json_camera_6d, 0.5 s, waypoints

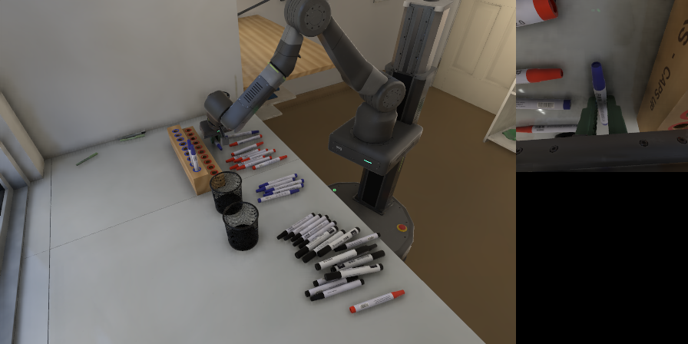R -162 -125 1178, -18 37 91, -90 31 -31, 12. Base. Camera 1503, -4 -76 -65
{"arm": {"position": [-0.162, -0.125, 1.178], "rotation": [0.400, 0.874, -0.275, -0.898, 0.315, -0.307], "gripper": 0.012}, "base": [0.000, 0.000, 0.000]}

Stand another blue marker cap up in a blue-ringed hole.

{"arm": {"position": [-0.176, -0.158, 1.070], "rotation": [0.165, 0.688, -0.707, -0.971, -0.013, -0.239], "gripper": 0.000}, "base": [0.000, 0.000, 0.000]}
